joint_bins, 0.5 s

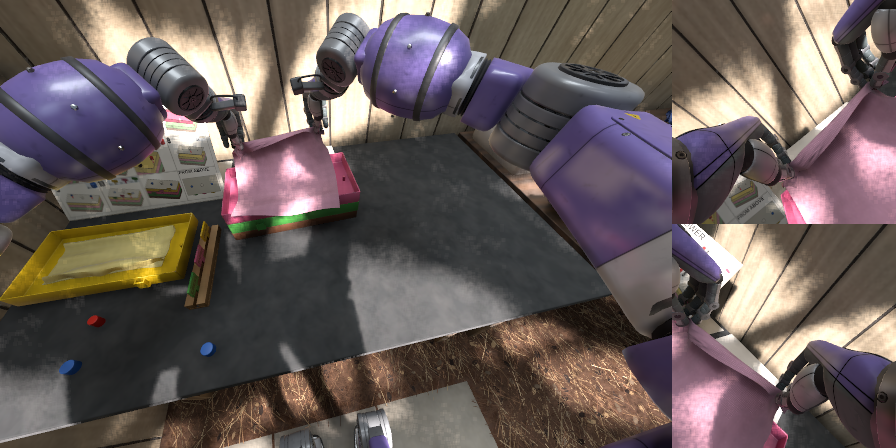R joints 115 27 -83 74 57 -59 41, 704 -78 199, 14 0 -99, 97 22 14, 0, tips 15 42 124, 21 56 126, 4 45 124, -13 47 122. L joints 107 31 -74 82 47 -68 47, 686 111 187, 14 1 -99, -99 10 -14, 0, tips 18 -44 125, 20 -60 125, 4 -49 127, -13 -49 121. Torso joints 407. Base. Camera 169 -16 481, 61 -13 -78, -21 -98 0

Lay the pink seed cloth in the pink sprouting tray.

124 121 129 111 126 139 121 0 128 128 128 128 128 128 128 128 128 128 128 128 126 121 128 112 123 139 123 0 128 128 128 128 128 128 128 128 128 128 128 128 128 128 128 128
